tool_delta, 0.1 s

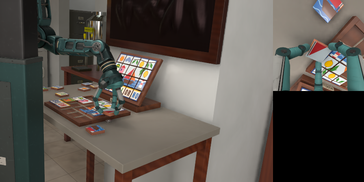R -82 339 1022, 1 100 -1, -74 1 67, 55, tips 0 -33 152, 32 18 152, -32 19 152. Base. Camera 1195, 2 24 97, 100 -6 0

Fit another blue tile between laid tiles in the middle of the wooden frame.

R487546495501497503485t500507498i488493496m513493496 B500500500
